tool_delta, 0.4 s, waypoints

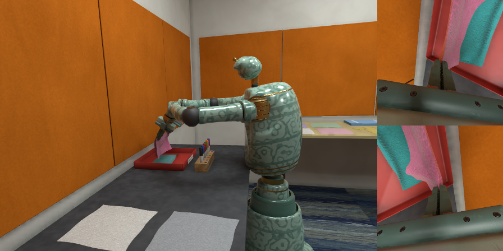R -151 316 1633, -52 84 14, -82 -54 20, 3. L -195 316 1452, -52 84 14, 81 54 -23, 3. Base. Camera 493, -1 17 99, 100 5 0

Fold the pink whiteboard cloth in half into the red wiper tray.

R502507519484500500503 L499493519516500499502 B500500500
